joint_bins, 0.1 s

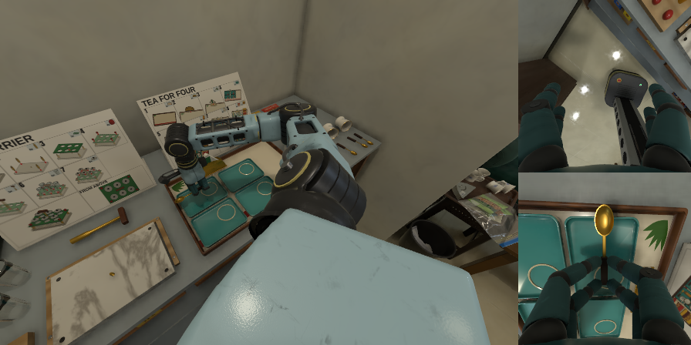R joints 39 71 -50 110 69 -84 61, 437 -349 866, 7 -3 -100, 89 -45 7, 6, tips 19 -11 131, 19 11 131, -19 11 131, -19 -12 131. L joints 58 89 -44 130 -82 100 -35, 346 331 1032, 0 0 -100, 22 -98 0, 112, tips 19 66 131, 19 -66 131, -19 -66 131, -19 66 131. Torso joints 702. Base. Head -67 49. Camera 84 -72 1399, 26 -60 -75, -92 -40 0

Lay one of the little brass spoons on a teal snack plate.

123 134 126 132 128 136 130 0 128 128 128 128 128 128 128 128 128 128 128 128 128 127 128 128 128 129 128 255 128 128 128 128 128 128 128 128 128 128 128 128 128 128 128 128 128 128
